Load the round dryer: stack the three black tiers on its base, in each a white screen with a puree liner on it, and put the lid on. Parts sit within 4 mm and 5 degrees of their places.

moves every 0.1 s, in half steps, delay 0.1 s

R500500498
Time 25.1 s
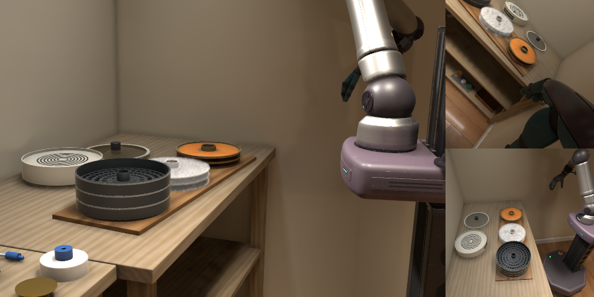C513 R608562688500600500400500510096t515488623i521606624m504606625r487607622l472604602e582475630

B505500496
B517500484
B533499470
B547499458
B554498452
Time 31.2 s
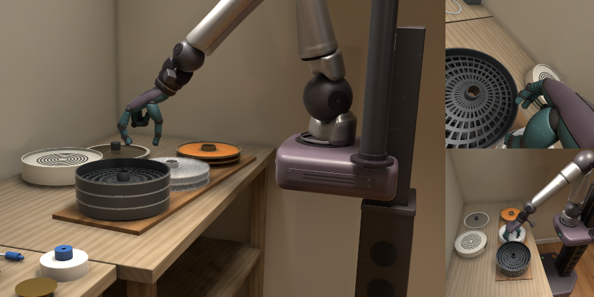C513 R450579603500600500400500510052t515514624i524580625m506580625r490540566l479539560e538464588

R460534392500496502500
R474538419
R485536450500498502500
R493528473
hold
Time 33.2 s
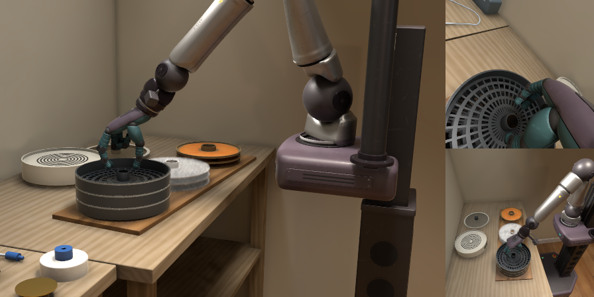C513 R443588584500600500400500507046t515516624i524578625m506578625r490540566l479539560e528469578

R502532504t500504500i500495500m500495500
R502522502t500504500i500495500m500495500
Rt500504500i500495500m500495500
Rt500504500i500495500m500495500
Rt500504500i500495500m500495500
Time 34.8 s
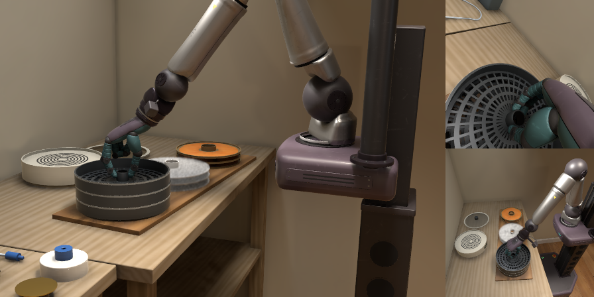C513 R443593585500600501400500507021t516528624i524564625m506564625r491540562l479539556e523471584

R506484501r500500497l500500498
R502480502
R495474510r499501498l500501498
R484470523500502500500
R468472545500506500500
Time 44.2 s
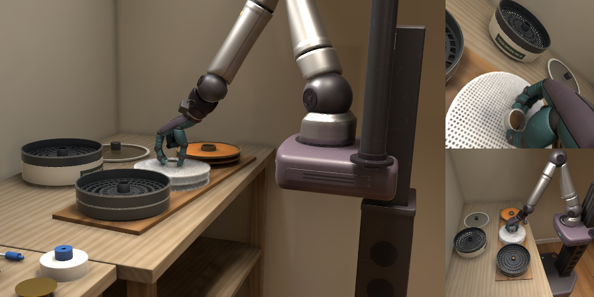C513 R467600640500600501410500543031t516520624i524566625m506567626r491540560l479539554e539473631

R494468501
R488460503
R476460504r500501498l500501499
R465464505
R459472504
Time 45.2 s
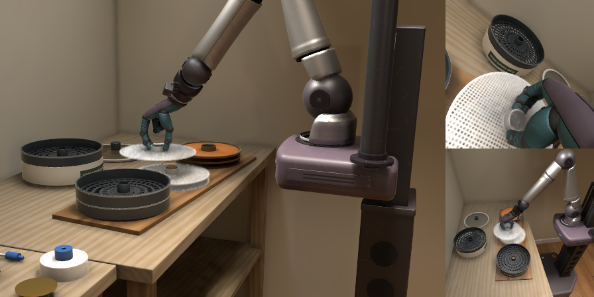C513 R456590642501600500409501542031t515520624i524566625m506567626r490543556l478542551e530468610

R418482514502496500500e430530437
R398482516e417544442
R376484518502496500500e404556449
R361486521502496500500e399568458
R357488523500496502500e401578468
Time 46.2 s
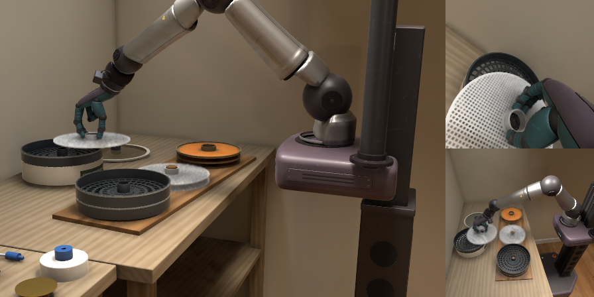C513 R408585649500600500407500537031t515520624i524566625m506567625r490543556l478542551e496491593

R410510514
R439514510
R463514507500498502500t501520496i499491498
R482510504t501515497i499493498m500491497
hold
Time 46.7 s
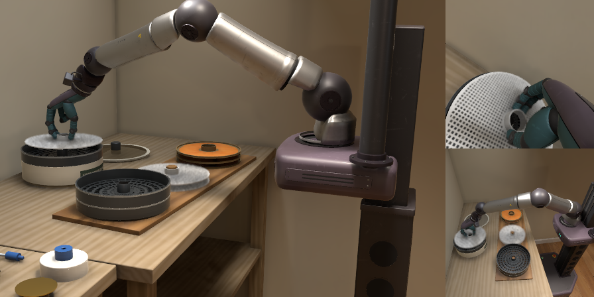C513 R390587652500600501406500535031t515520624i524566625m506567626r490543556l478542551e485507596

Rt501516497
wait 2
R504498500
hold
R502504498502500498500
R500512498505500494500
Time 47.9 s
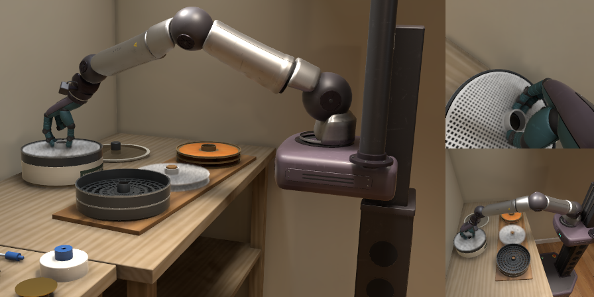C513 R389593651502600502406501535031t515520624i524566625m506567626r490543556l478542551e483511595

R504520502
hold
hold
R502500500
hold
hold
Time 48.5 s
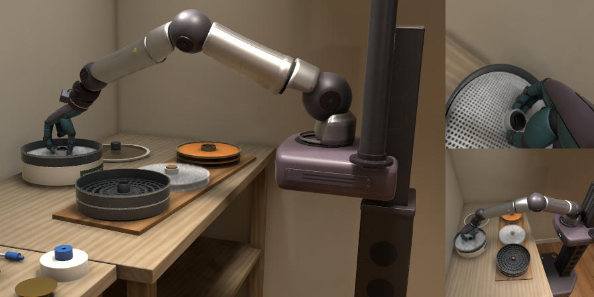C513 R389597651502600503406501535031t515520624i524566625m506567625r490543556l478542551e483512596

Rt500509498i499496499m500495498
R502496500t500501500i500499500m500499500
R504492500t500498500i500502500m500502500
R504484500t500497500i500504500m500504500
R504474500t500492500i500512500m500512500r500499502l500499501
R504464502t500482499i500522500m500522499r500499504l500498504
R515456507500502500500t500488500i500518500m500518500l501497504
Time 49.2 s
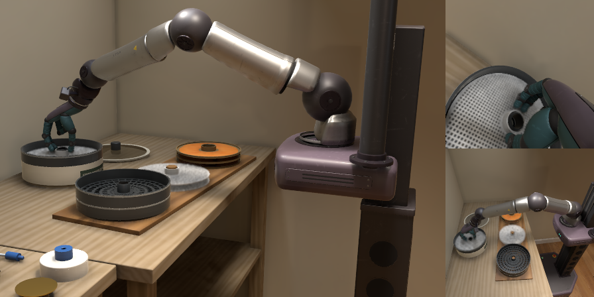C513 R389595651502600502406501535048t515513625i524575625m506576626r490542557l478541552e483511596

R533450515500504500500r500499506l501499505
R568456529500508500500m500502500
R599468542500512500500r500499505l500500503
R624484552500516502500t500501500r500500502e551420511
R637496557500518502500r500500502l500500502e556420521
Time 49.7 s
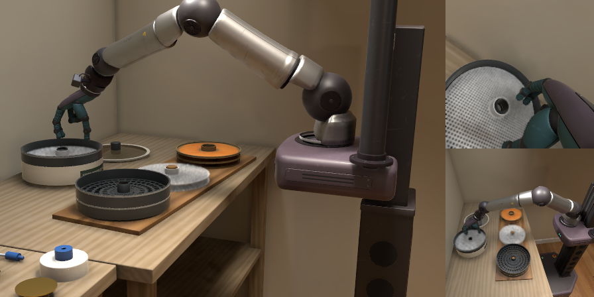C513 R400587656502600503408501539071t515503624i524589625m506590625r490540565l478539558e488503595

R643504562498518500500
R645506562498518500500
R645506562498518500500
R647508560500518500500
R645508560500518500500e569444555
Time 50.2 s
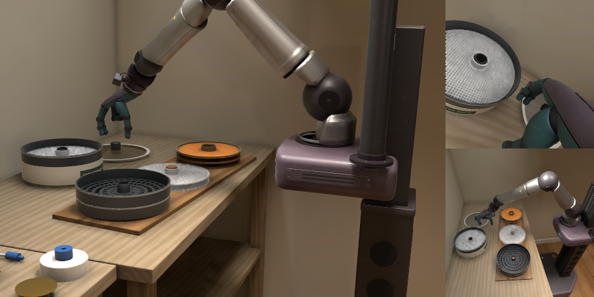C513 R431588669501600501414500551071t515504624i524589625m506590625r490541566l478539559e502485602

R645508560500518500500e573448561
R645508562500516500500e574454563
R645508560498516500500e576460564
R645510560498518500500e576466564
R643512560498518500500e579472562
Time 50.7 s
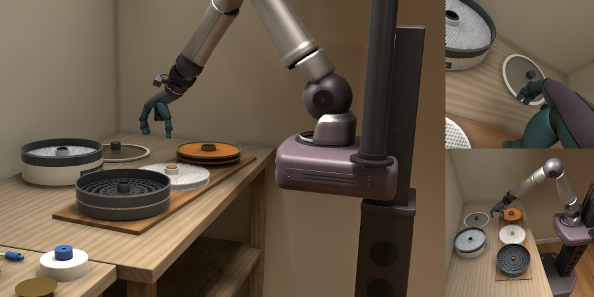C513 R456589680501600501420500560071t515504624i524589625m506590625r490541566l478539559e514477612

R643514560500518500500e575478559
R637516557500516502500
R624518550500514502500
R604520542500512500500
R578520529500510500500
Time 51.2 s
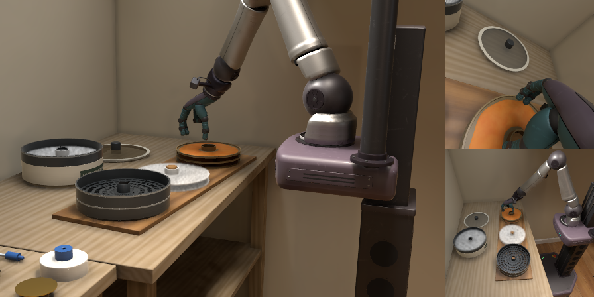C513 R485593692500600500428500570071t515504624i524589625m506590625r490541566l478539559e531473626

R552520519
R531514511500504500500
hold
hold
hold
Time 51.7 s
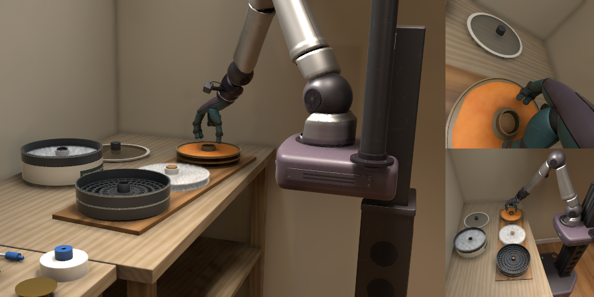C513 R491596695500600500430500572071t515504624i524589625m506590625r490541566l478539559e532473628

hold
R500514498t500505500i500495500m500495500
R500526500
R500534500t500505500i500495500m500495500
R500532500t500504500i500495500m500495500
R502524498t500504500i500495500m500495500
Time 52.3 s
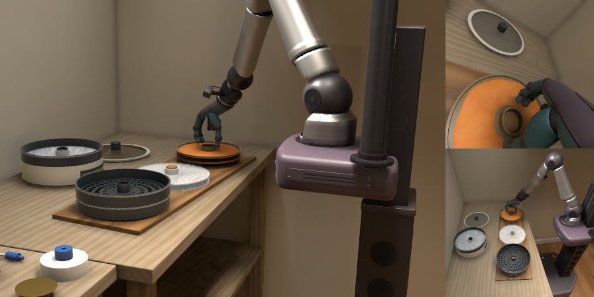C513 R491600695500600500430500572060t515509624i524584625m506584625r490541566l478539559e530475630

Rt500504500i500495500m500495500
R502504498t500504500i500495500m500495500
Rt500504500i500495500m500495500
Rt500504500i500495500m500495500
Rt500504500i500495500m500495500
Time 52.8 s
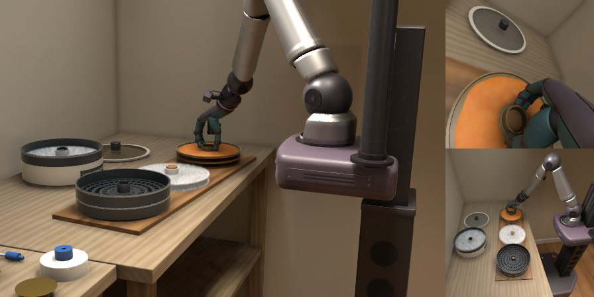C513 R491602695500600500431500572046t515515624i524576625m506576625r490541566l478539559e527477631

Rt500504500i500495500m500495500
Ri500499500m500498500
Rt501512498i499496499m500496498r500500498l501500498
Rt502521496i499492498m500492497r500500497
Rt502522496i499490498m500490497l501500497
Rt501522496i499488498m500488497r500500497
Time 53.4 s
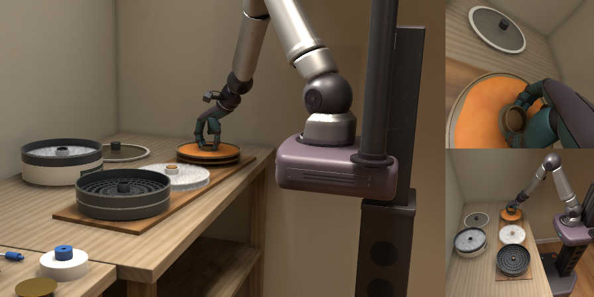C513 R491602695500600500431500572040t515518624i524573625m506573625r490540564l479539557e527477631

Rr500500497l501500498
R502496498t501522495r500500497l500500498
R502492498r500500497l500500498
R502486498
R500478500r500501497l500501498
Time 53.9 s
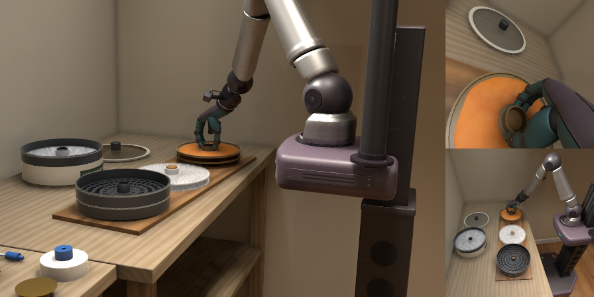C513 R491602695500600500431500572040t515518624i524572625m506573626r490540560l479539554e528477631

R494470495
R483462492500498500500
R458456480500494500500r499501498l500501498
R433456469500490500500
R406460457500488500500
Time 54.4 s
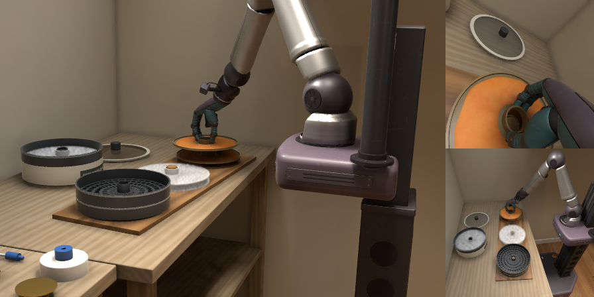C513 R487595693500600500429500571040t515518624i524572626m506573626r490542557l478541551e532474629

R388466449500486500500
R377474444500484500500
R371478444500484500500
R369484441500484500500
R369484441500484500500
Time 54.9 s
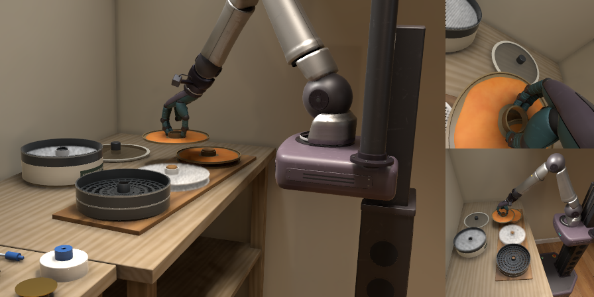C513 R464590684501600500422500563040t515518624i524572626m506573626r490542556l478541551e523474619

R371486442500484502500
R371486442502484502500e436534450
R371486442502484502500e438538452
R371488442500482500500e438544454
R369488441500482500500e438550456
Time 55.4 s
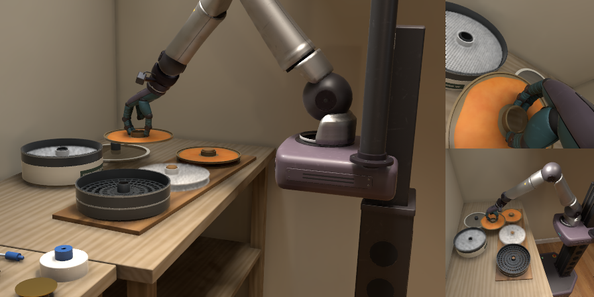C513 R438587672500600500416500554040t515518624i524572626m506573626r490542556l478541551e509480608

R371488442500484500500
R371488442500484502500
R371488442500484502500
R373492444500484502500
R379496446500484500500
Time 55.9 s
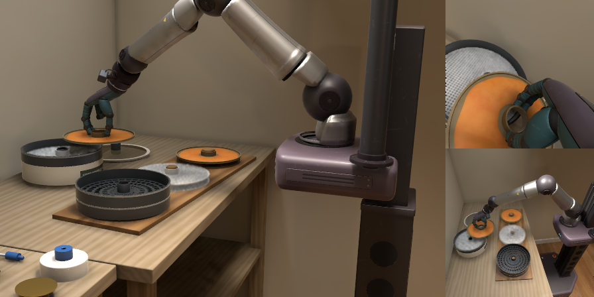C513 R409585660500600500410500543040t515518624i524572626m506573626r490542556l478541551e494494598

R394502452500486500500e452566493
R411506459500488502500
R437512470500492502500
R460514482500494502500
R479512490
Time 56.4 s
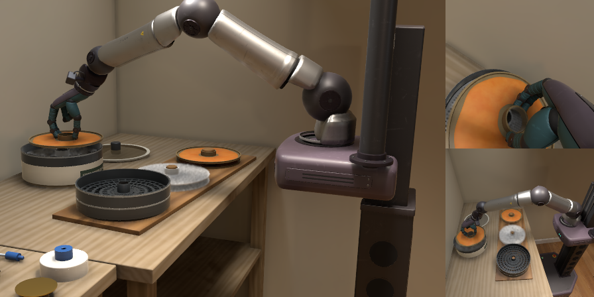C513 R391587652500600500407500536040t515518624i524572626m506573626r490542556l478541551e486505597

hold
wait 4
R504498502
hold
hold
R504504502
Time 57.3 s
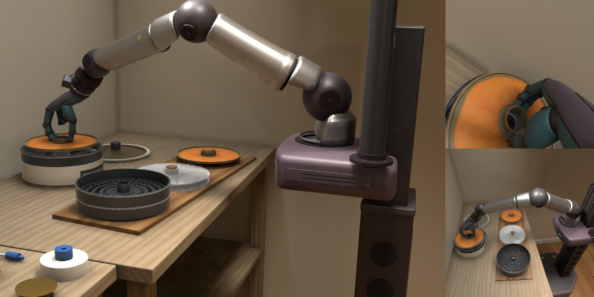C513 R390588652500600500406500535040t515518624i524572626m506573626r490542556l478541551e486506597

R504512502
R504526502
R502534502
R502538502
R504536500
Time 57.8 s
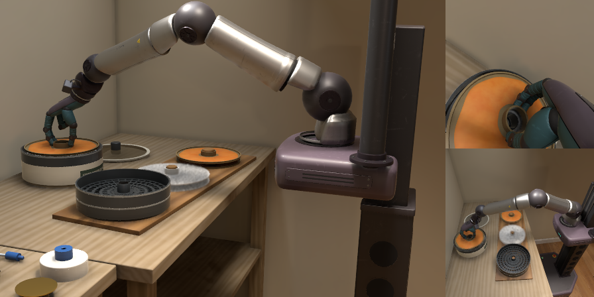C513 R390592652500600500406500535040t515518624i524572626m506573626r490542556l478541551e485508598

R504526500
R504516500
Rt503523495r500501500
R502502502
hold
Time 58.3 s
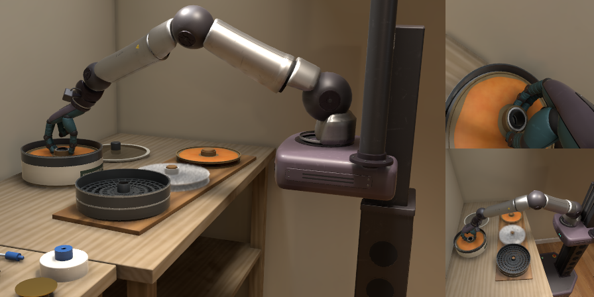C513 R390597652500600500406500535040t515518624i524572626m506573626r490542556l478541551e484510598

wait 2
Rt501512498i499494499m500494498
R502496500t499500500i500499500m500499500
R504492500t500498500i500502500m500502500
R504486500t500496500i500504500m500504500
R504474500t500495500i500508500m500508500r500499502l500499501
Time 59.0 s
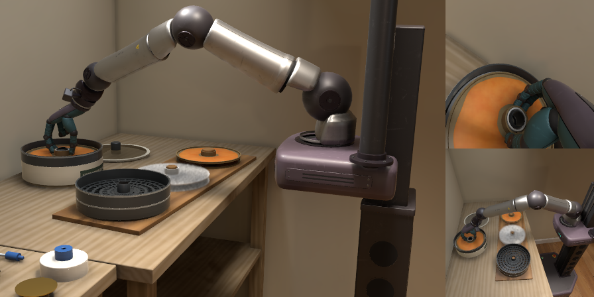C513 R390597652500600500406500535043t515515625i524573626m506574626r490543556l478541551e484510598

R504466498t500496500i500506500r500497503l500498505
R511458489500498500500t499500500m500503500r500498506
R522452476500496500500t500502500r500499504e524458484
R543456448500494500500l501500502e539436470
R566468420500490500500r500500502l501500502
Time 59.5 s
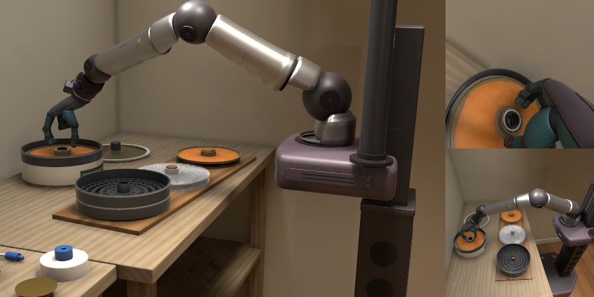C513 R391590650500600500406500534053t515512625i524581626m506581626r490540561l478539556e486506597

R584482399500488500500r500500502
R593494386500486500500r500500502l500500502
R598502383500486498500r500500502
R600506381500486498500r500500502l500500502e573426467
R600508381500486498500r500500502e575432475
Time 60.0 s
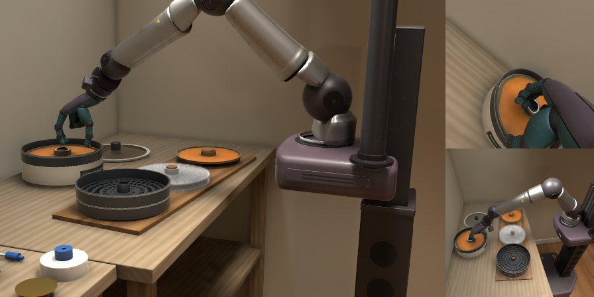C513 R408587629500600500403499526052t515513625i524581626m506581626r490540565l478539559e501486586

R600508381500484500500e576438483
R600510381500484500500e574446483
R600510383498484500500e570452487
R598512383498486498500e565458488
R595514388500486498500
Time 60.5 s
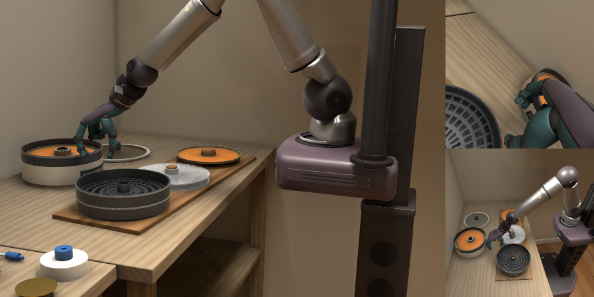C513 R427589605499600500401499516052t515513625i524581626m506581626r490540566l478539560e516475583

R586518400500488498500
R572520416500490500500
R554522439500492500500
R536520459
R522514480
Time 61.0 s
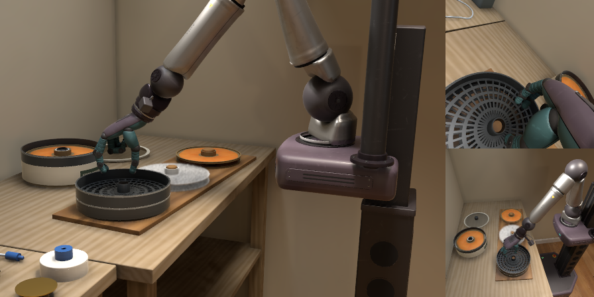C513 R441592588500600501400500509052t515513625i524581626m506581626r490540566l478539560e523471584

R511508491498498500500
hold
hold
hold
R502498500
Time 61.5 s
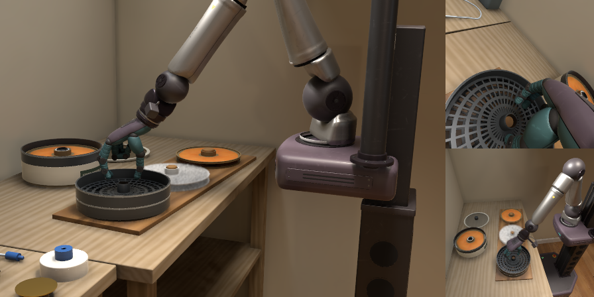C513 R443594585500600500400500508052t515513625i524581626m506581626r490540566l478539560e522471587

R502500500t500505500i500495500m500494500
R502510500
R502524500t500505500i500495500m500494500
R502532500t500504500i500494500m500494500
R502532500t500504500i500494500m500494500
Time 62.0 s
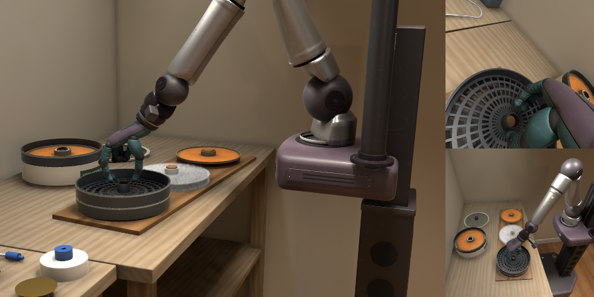C513 R443597585500600500400500508041t515518625i524575626m506574626r490540566l478539560e521471588

R504522500500500500500t500504500i500494500m500494500
Rt500505500i500494500m500494500
Rt500505500i500494500m500494500
Rt500505500i500494500m500494500
Rt499502500i500494500m500499500
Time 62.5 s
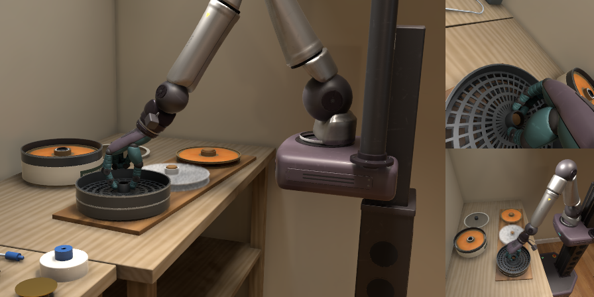C513 R443600585500600500400500508025t516524625i524565626m506564626r490540566l478539560e517473593

Rt499501499i500493499
Rt500510498i499496499m500494498r500500499l501500499
Rt501518495i498494497m500490496r500500497l501500497
Rt502518495i498493497
Rt501518495r500500497l501500497
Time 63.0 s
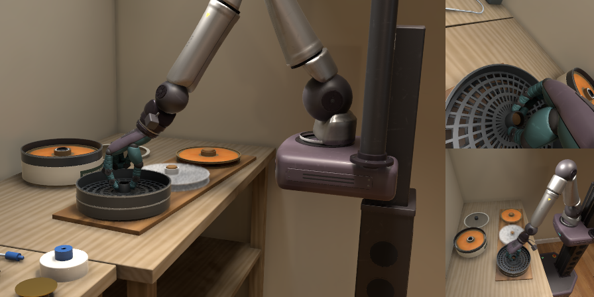C513 R443600585500600500400500508022t515526624i524563625m506563626r490540564l479539558e517473593

Rt501517496i499492498r500500497
Rr500500497l501500498
R502496502r500500497l500500498
R500490502
R500482502r500501497l500500498
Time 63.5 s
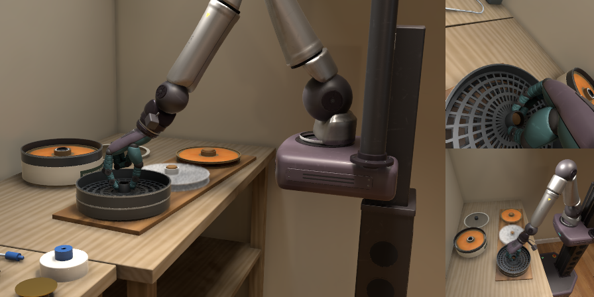C513 R443600585500600500400500508022t515526625i524563626m506563626r490540560l479539554e517473593

R500468502
R500454504
R491444515500502500500r499501499l500501499
R477442534500504500500t502519495i498491497m499490496
R452446560500508500500t502521494i498490497m499489496r500501499l500501499e508506440
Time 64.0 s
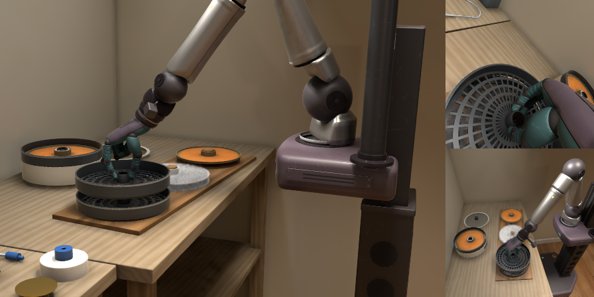C513 R442593586500600500400500508022t515526625i524563626m506563626r490541557l479540552e522471586

R434452586500510502500t502523493i498489496m500488495r500501499l500501499e479518466
R420464607500512500500l500501499e455528488
R413472616500514500500r500502499e440536500
R410478618500514500500e431542509
R410482620502514502500
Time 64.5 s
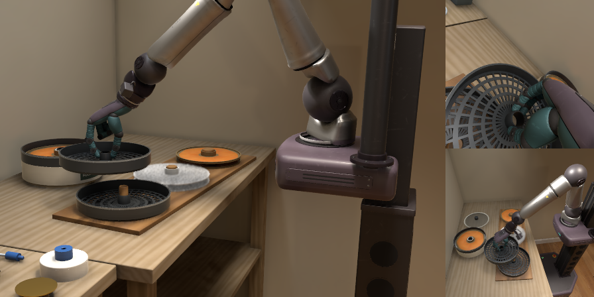C513 R426585606501600500401501516021t515526625i524562625m507563626r490543556l478541551e515476579

R410484620502514502500
R410486620500514502500
R410486620500514502500
R410488620500514502500e420572539
R411490616500514500500e423578547
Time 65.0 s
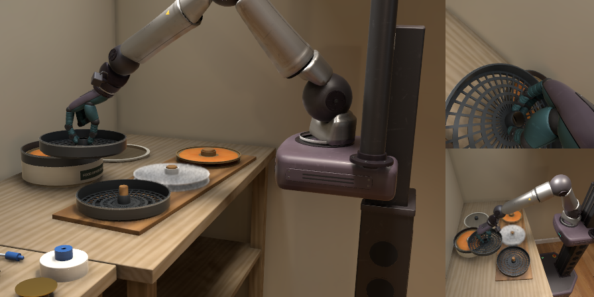C513 R407583630500600500403500526021t515526625i524562625m507563626r490543556l478541551e500488584

R413494612500514500500
R424498601502512500500
R436504586502512502500
R454510562
R472516542500506502500
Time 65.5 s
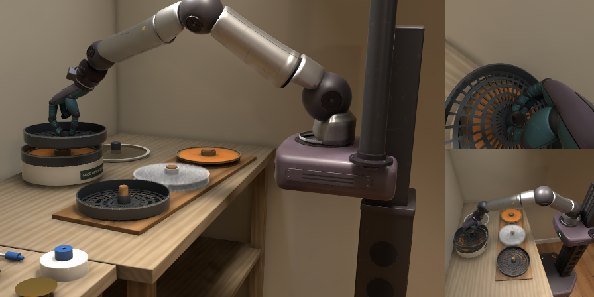C513 R393583648501600500406501533021t515526625i524562625m507563626r490543556l478541551e489501592

R486512523
hold
hold
hold
hold
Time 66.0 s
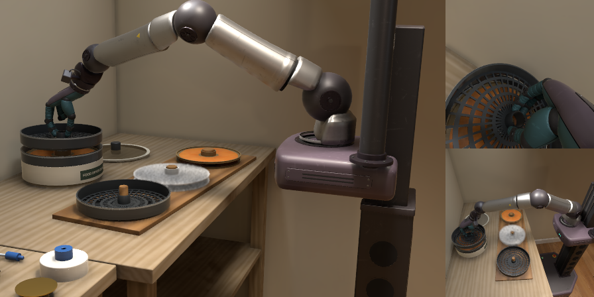C513 R390585652500600500406500535021t515526625i524562625m507563626r490543556l478541551e485507595

R502506500502500500500
R502514500504500498500
R502520500
R502522500
R502518500
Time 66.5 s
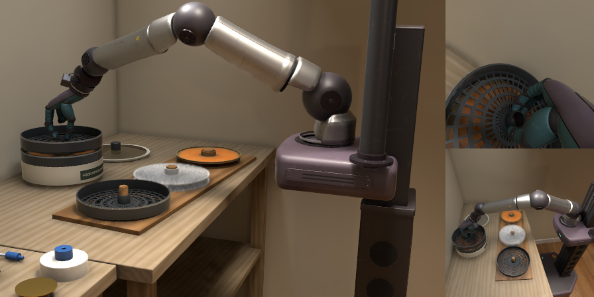C513 R390588652501600502406500535021t515526625i524562625m507563626r490543556l478541551e485508595

R502512500t503524493m499488495
R502506500
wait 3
Rt501512497i499495499m499494498
R504496500t500499500i500499500m500499500
R504492500t500498500i500502500m500502500
